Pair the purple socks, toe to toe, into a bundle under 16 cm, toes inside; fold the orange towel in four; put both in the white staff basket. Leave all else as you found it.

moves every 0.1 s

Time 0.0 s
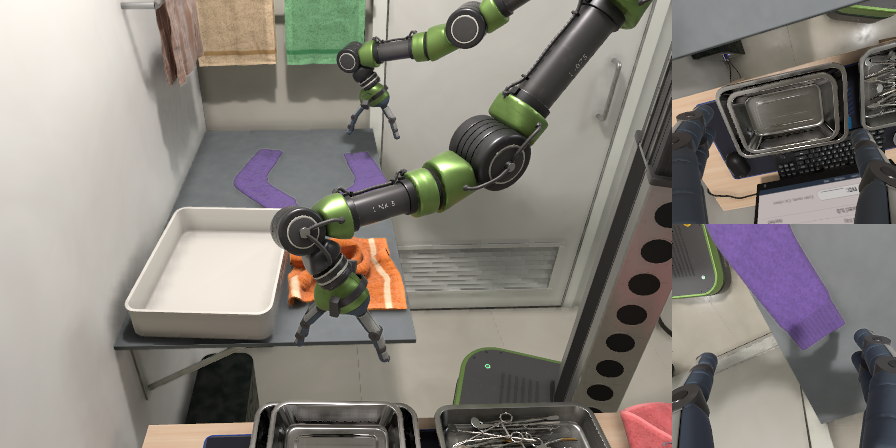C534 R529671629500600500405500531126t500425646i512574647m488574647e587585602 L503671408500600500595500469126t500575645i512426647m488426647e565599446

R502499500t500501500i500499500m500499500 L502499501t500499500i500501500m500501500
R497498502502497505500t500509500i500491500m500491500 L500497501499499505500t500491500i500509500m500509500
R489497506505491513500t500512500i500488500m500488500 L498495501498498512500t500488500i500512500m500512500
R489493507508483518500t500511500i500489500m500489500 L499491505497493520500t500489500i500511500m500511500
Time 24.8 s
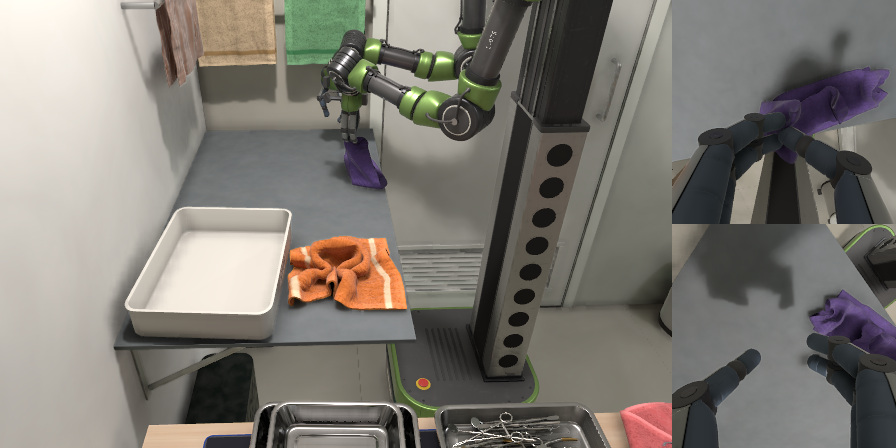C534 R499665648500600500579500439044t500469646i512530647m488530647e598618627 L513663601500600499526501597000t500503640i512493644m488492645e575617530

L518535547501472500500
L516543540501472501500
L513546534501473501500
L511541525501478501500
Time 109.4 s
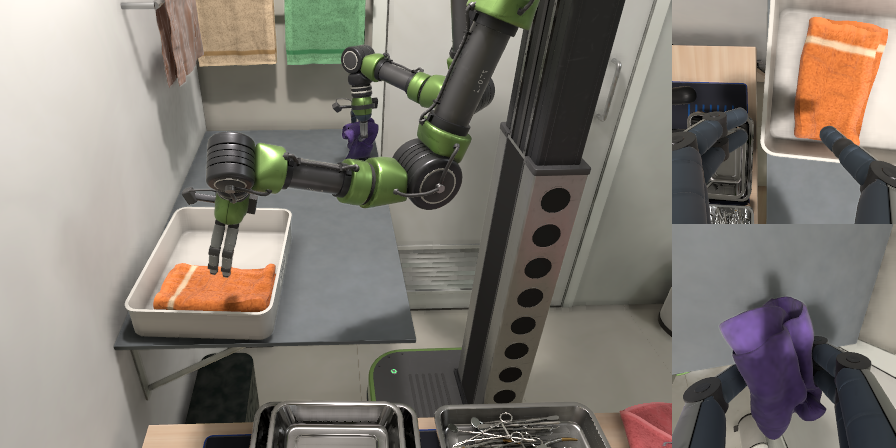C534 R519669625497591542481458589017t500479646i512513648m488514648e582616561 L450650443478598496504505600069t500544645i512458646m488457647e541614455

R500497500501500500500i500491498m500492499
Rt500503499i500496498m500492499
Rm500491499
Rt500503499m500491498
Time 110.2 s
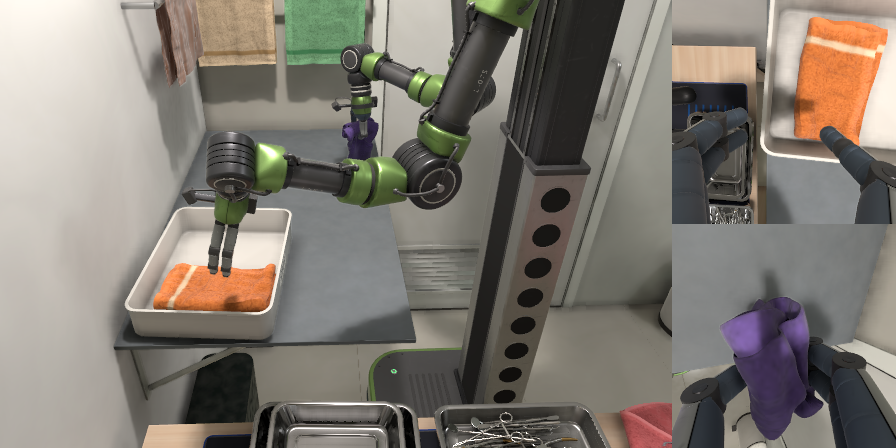C534 R518668624498590544480456588011t500480645i512508647m488508647e583616561 L450650444478598496504505600069t500544645i512458646m488457647e541614455

hold
Rt500532483
hold
hold
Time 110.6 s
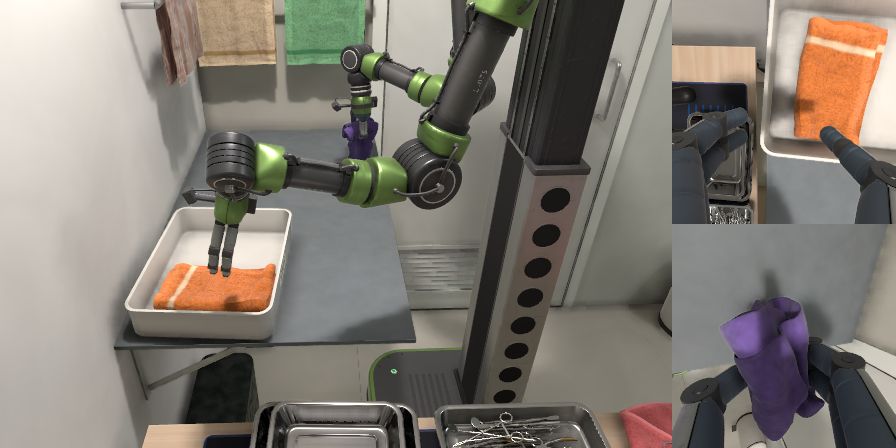C534 R518668624498590544480456588010t500481644i512507647m488508647e583616561 L450650444478598496504505600069t500544645i512458646m488457647e541614455

hold
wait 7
R496496496500503501500 Lt500507500i500493500m500494500
R489490490499506503500 Lt500515500i500485500m500485500
R478481480498511505500 Lt500522500i500478500m500478500
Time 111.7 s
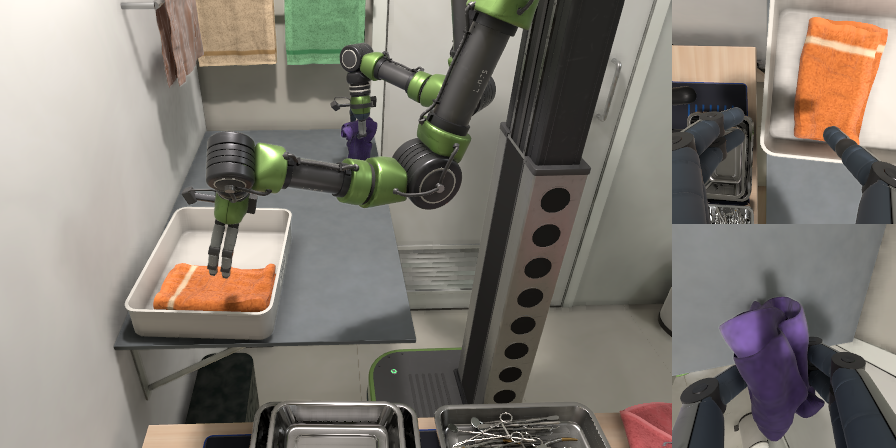C534 R517667623498590544483456588010t500481644i512507647m488508647e583616561 L450650444478598496504505600082t500550646i512451647m488451647e541614455

R469473471496514507500 Lt500522501i500475500m500478501
R462468463494516509500 Lm500485500
R459467459492516510500 Lt500510499m500490499
R457469457490514509500
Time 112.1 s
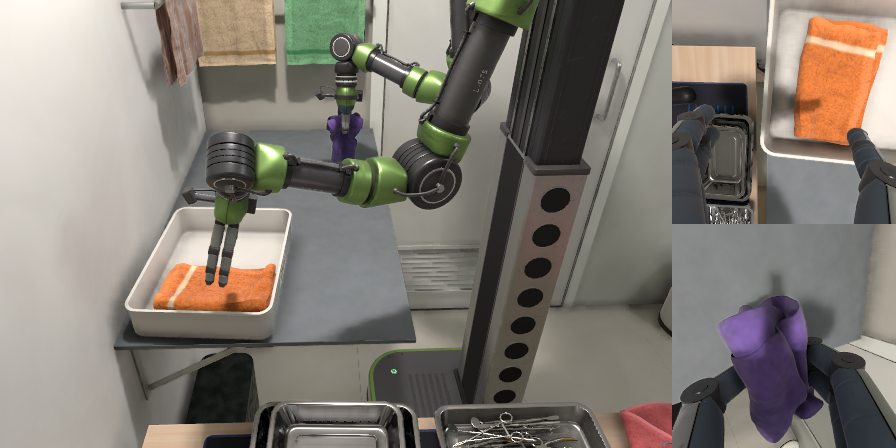C534 R505658612497592540502460592010t500481644i512507646m488508647e582617566 L450650444478598496504505600126t500573646i512427647m488429647e541614455

R455472456488512508500
R453477455487509506500
R451481454488507505500
R449485454490504504500
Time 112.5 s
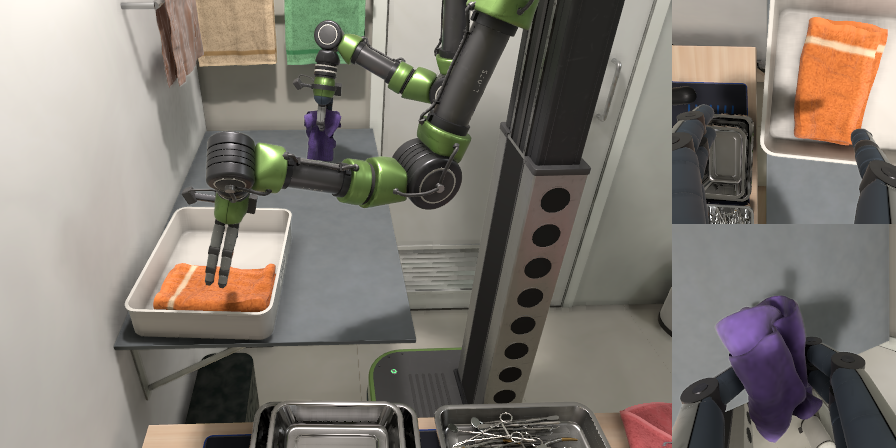C534 R489649597494596528516473595010t500481644i512507646m488507647e573618572 L450650444478598496504505600126t500575645i512426647m488426647e541614455

R448489455492503503500
R446492456493501503500m500474485
R445493457494500502500
R445494457
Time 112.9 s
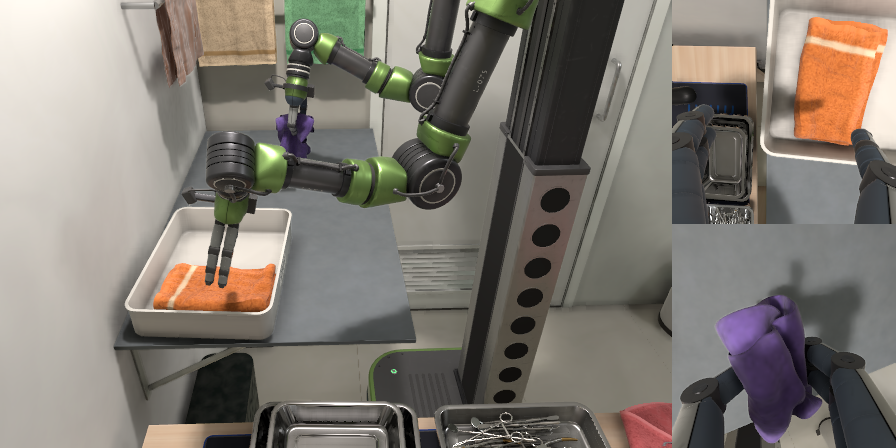C534 R474647583493597521518480596009t500481644i512507646m488507647e559618576 L450650444478598496504505600126t500575645i512426647m488426647e541614455

R445494456497500502500
R446495455
R448496453
R453496450499500501500
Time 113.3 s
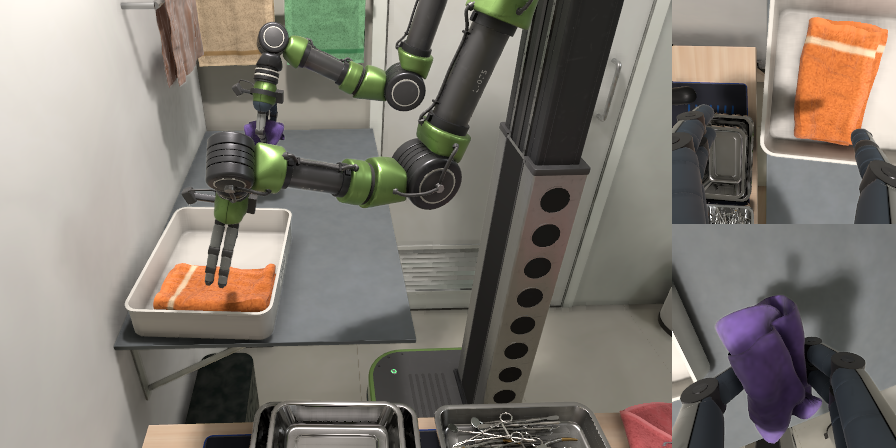C534 R452645566491598518518483597009t500481644i512507646m488507647e542616574 L450650444478598496504505600126t500575645i512426647m488426647e541614455

R458497446
R466497441
R474498437
R484499433
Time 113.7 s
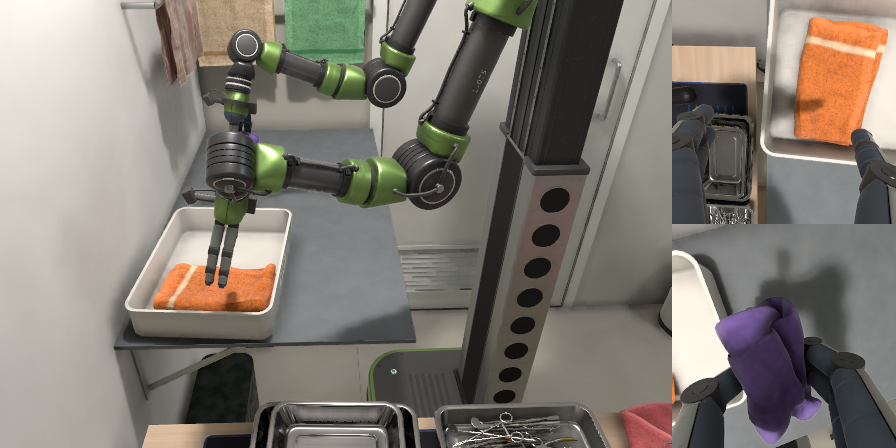C534 R440644547491598518518483597009t500481644i512507646m488507647e530611568 L449650444478598496504505600126t500575645i512426647m488426647e541614455

R492502433499500500500
R498512439499499499500
R500524449499498498500
R501541465500497498500
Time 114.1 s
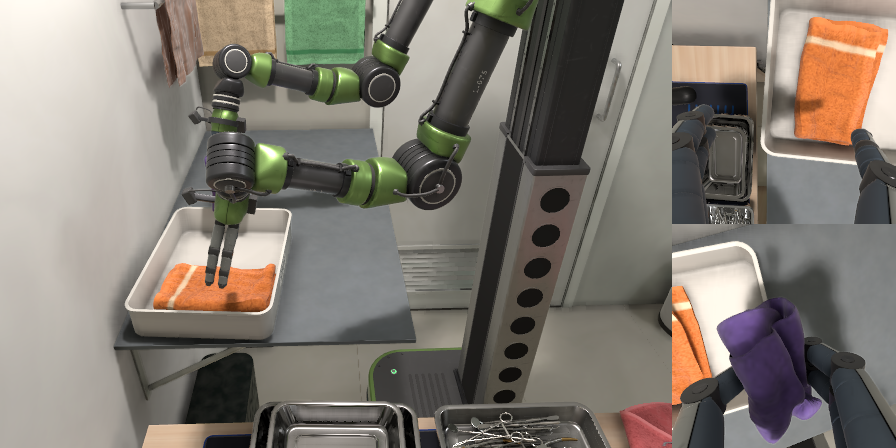C534 R437646528492598518517483597009t500481644i512507646m488507647e525608561 L450650443478598496504505600126t500575645i512426647m488426647e541614455

R501555478500497497500
R501564487501496497500
R501566488502495497500 L501499501
R501562481501494498500
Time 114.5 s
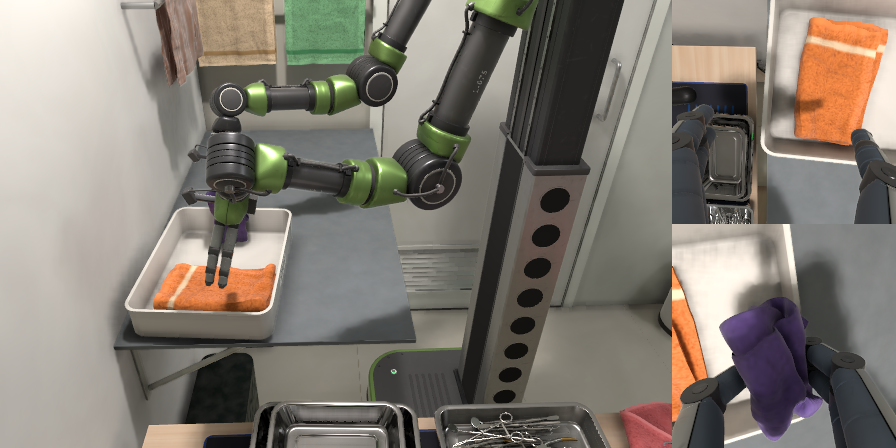C534 R437668519496598520512481597009t500481644i512507646m488507647e522606557 L450650443478598496504505600126t500575645i512426647m488426647e541614455

R501555472501494499500
R500544467499495500500
R500534467499496500500
R500524476
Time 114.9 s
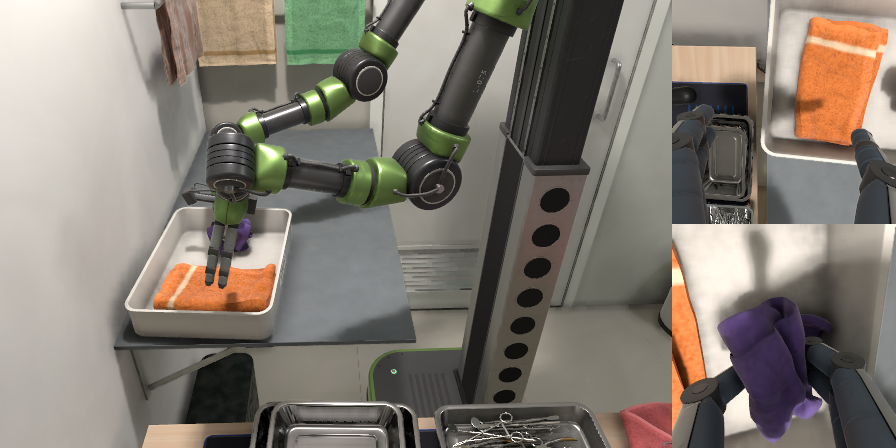C534 R437683510496598520506480598009t500481644i512507646m488507647e515600551 L450650443478598496504505600126t500575645i512426647m488426647e541614455

R501516485
R502508494
R502503498t500531484i500475487m500475486
Rt500519492i500490494m500489494
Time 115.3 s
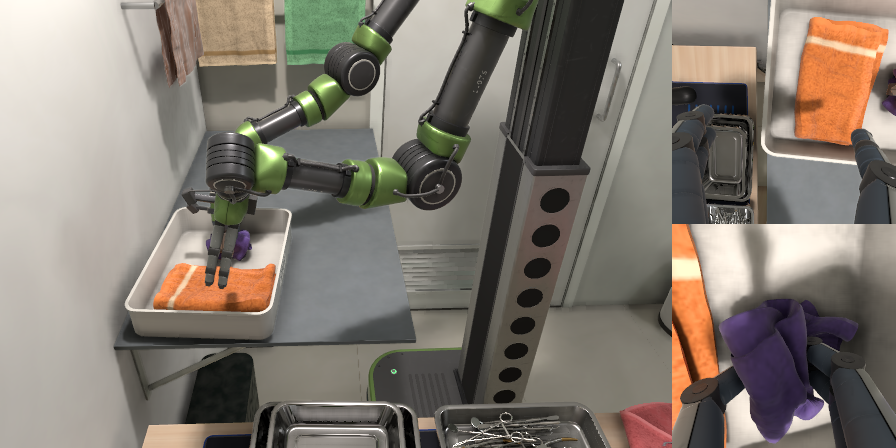C534 R437689505496598520504480598009t500481644i512507646m488507647e511596547 L450650443478598496504505600126t500575645i512426647m488426647e541614455

Rt500492501i500519502m500518501
R502498501t500473501i500536501m500535500
R501497501t500468501i500534500m500534500
R501496501t500473499i500530498m500529498
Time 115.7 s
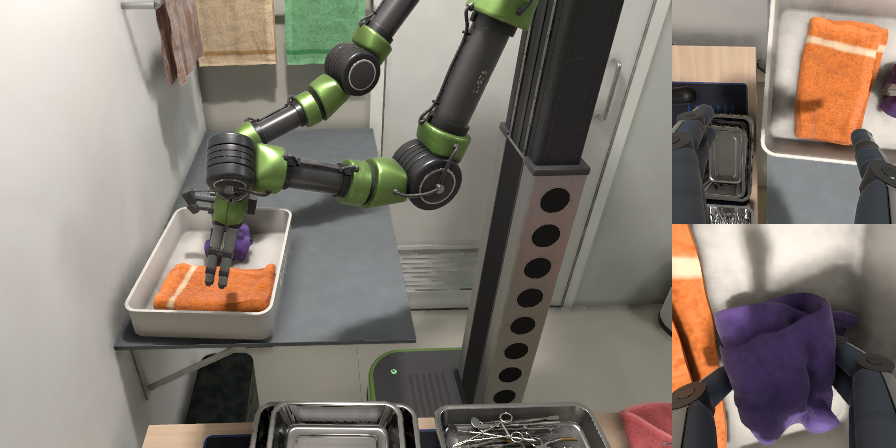C534 R437689505496598520504481598046t500466646i512529648m488529648e511596547 L450650443478598496504505600126t500575645i512426647m488426647e541614455

R501496501t500490500i500514499m500514499
R502491501503500500500t500499500i500506499
R502482501506500500500m500501500
R501467500506500500500i500499500
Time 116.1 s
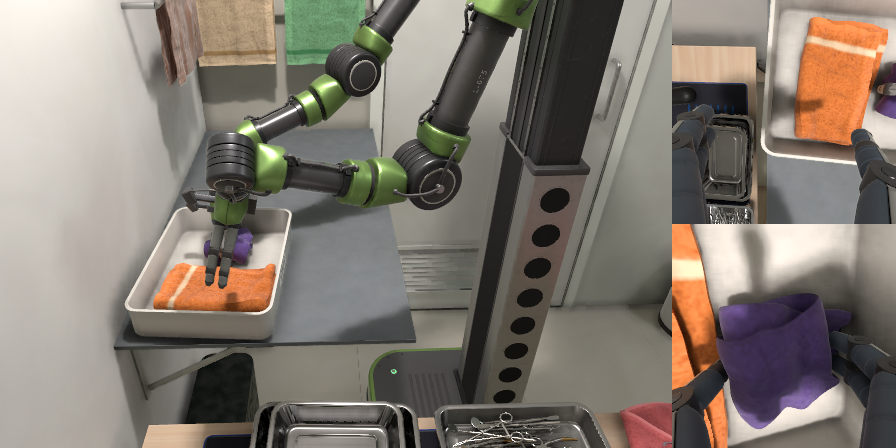C534 R437687505496598521504479598082t500450645i512549647m488548647e512596547 L450650443478598496504505600126t500575645i512426647m488426647e541614455

R501453501t500496500i500504500m500505500
R502442502499500501500t500487500i500513500m500513500
R504436503494500502500t500481500i500521500m500521500
R508436506492499503500t500482501i500518501m500517501
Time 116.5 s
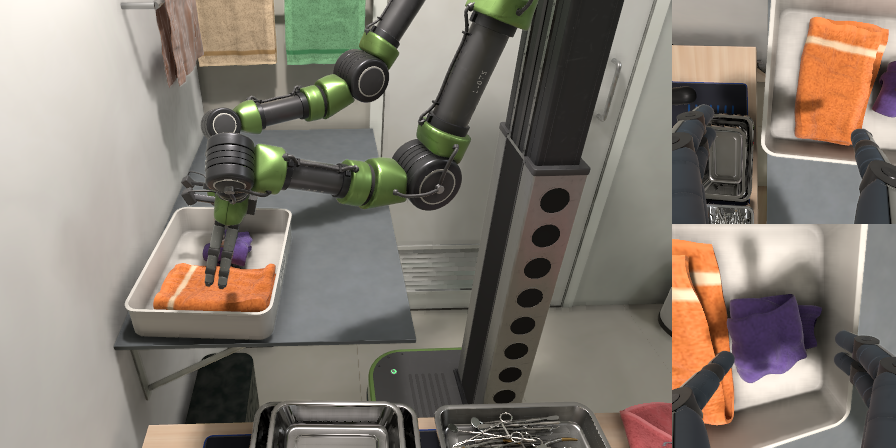C534 R437672504495597524504476597097t500442646i512556647m488556647e517601549 L450650443478598496504505600126t500575645i512426647m488426647e541614455

R512438509492499502500t500488500i500513500m500513500
R517446511494500501500t500493500i500506500
R518455511495500500500t500496499m500503499
R514470508
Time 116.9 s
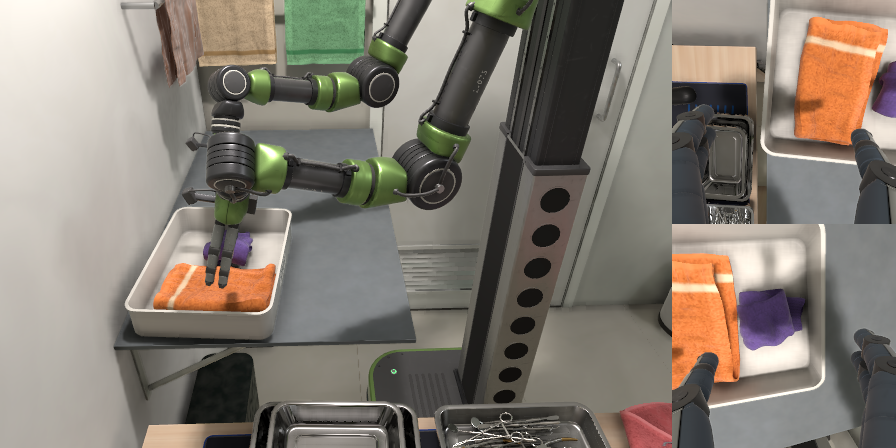C534 R441650507492599515504486599126t500425646i512574647m488573647e523606554 L450650443478598496504505600126t500575645i512426647m488426647e541614455

R509483505498500499500
R505493503
hold
hold
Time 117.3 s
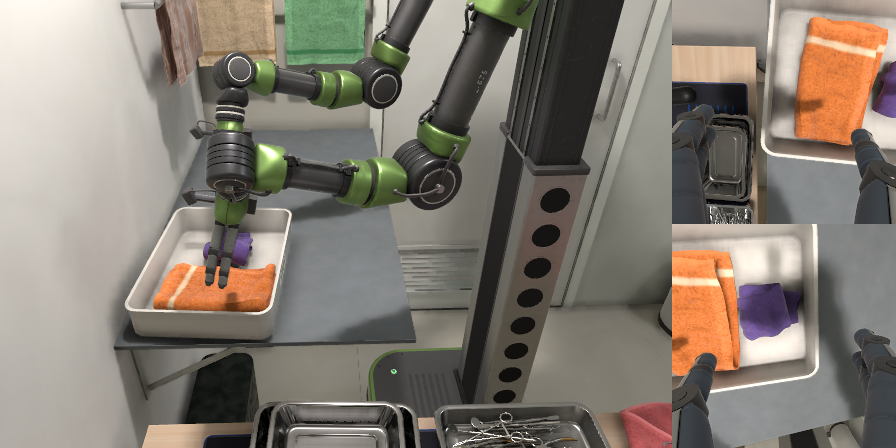C534 R443646508493599513504487599126t500425645i512574647m488574646e525607555 L450650443478598496504505600126t500575645i512426647m488426647e541614455

hold
hold
hold
L502499502
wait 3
